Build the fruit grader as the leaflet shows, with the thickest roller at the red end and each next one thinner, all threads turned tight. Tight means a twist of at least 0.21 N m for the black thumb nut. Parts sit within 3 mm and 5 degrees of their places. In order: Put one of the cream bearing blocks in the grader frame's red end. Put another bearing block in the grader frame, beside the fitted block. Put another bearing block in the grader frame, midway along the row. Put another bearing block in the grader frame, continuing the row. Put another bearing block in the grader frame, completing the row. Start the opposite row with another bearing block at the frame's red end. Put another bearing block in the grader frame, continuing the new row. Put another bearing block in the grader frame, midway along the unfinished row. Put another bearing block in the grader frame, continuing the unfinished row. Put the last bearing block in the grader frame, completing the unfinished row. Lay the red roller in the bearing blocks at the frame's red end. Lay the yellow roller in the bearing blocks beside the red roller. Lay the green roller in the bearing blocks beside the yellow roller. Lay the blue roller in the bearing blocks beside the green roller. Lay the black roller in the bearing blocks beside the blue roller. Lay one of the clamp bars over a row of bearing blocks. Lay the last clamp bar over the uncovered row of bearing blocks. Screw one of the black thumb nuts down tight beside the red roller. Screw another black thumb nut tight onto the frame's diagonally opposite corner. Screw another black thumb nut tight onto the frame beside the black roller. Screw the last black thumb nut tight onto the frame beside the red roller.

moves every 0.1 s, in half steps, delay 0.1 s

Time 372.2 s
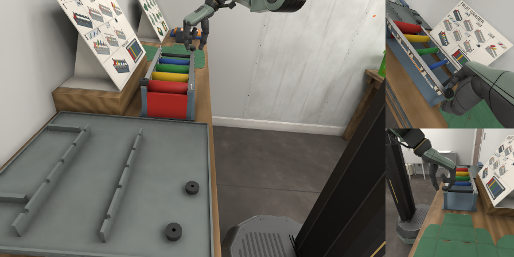C534 R505568514500600500406500466023t519527649i520586650m508552589r487549580e567508451

R530498529i500498500
R537498510
R541498493i500496500
R535500476i500496500
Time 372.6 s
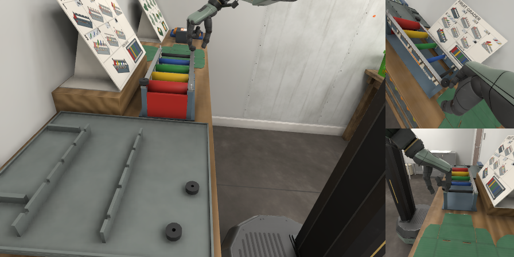C534 R510568521500600500406500467024t519527649i519588650m508552589r487549580e568503456

R524502459
R505502452i500499500
R485502456i500502500
R468502470
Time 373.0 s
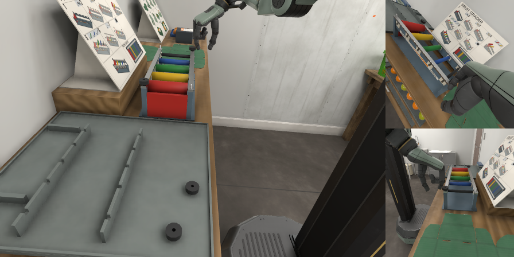C534 R515568515500600501406500467021t519527649i520582650m508552589r487549580e573513449

R460502487i499504500
R461502506
R466500521i499505501
R470500522
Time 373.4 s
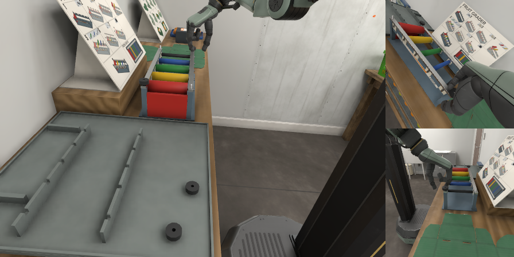C534 R508569511500600500406500466021t519527649i520582649m508552589r487549580e569513447

R478504510i499501500
R488504498i499499500
R497500497i500498500
hold
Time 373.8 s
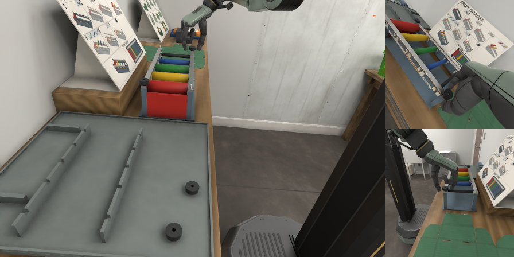C534 R503569513500600500406500466023t519527649i519586650m508552589r487549580e566508451

hold
R503498501
R507494506
R511494521
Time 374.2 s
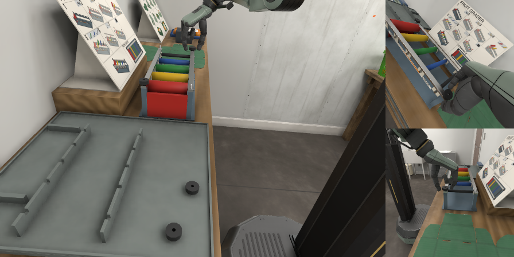C534 R503569513500600500406500467022t519527649i520585650m508552589r487549580e566509450

R515498535
R524500535
R535500526
R540500507
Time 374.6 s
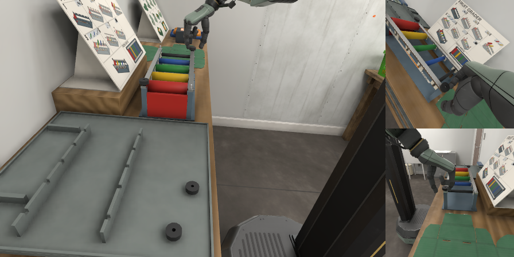C534 R506568519500600500406500467023t519527649i519587651m508552589r487549580e567503456

R541498489i501496499
R531500471i501495499
R518500457
R500502454
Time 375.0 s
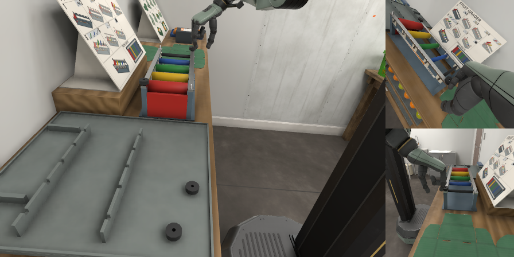C534 R514568519500600501406500467021t519527649i520583650m508552589r487549580e572508453

R481504460i499502500
R466502476
R457502490i499505501
R461500510i499506501
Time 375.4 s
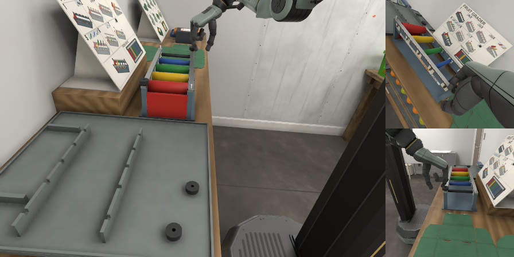C534 R511568511500600500406500467020t519527649i520580649m508552589r487549580e571515446

R465498524i498507501
R472502521
R481504506
R490502498i500499500
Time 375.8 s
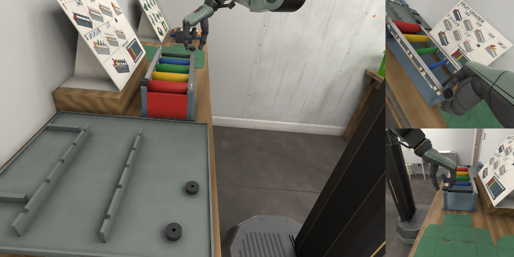C534 R504569514500600500406500466023t519527649i519587650m508552589r487549580e566508451

Ri500498500
hold
hold
R500502500t500504500i500498500
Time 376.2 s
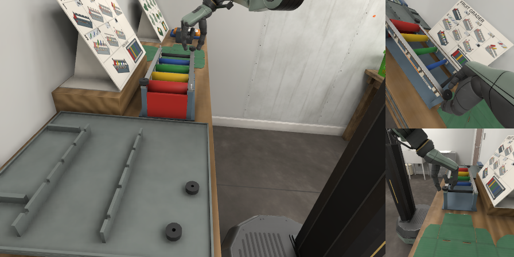C534 R503569513500600500406500467023t519527649i519586650m508552589r487549580e566508451

Rt500507500i501495500
Ri501494500
Rt500506500i501494500
Rt500501499i500495500
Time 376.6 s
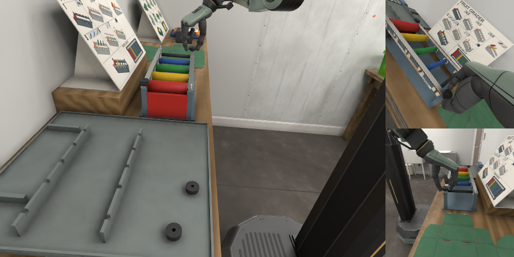C534 R503569513500600500406500467015t519532649i520581650m508552589r487549580e566508450

Ri500495500
Ri500494500
Rt501507499i501496499r500500499
Rt501512498i501493498m500500497r500500497
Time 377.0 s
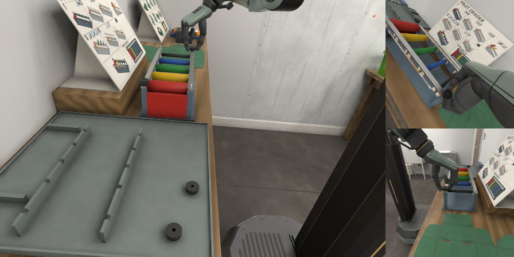C534 R503569513500600500406500467013t519532649i521577651m508552589r487549580e566508450

Rt502517496i502489496m500499496r500500496
Rt501515496
Rt501515496i502487496m500500496r500500497
Rt501514497m500500496r500500497
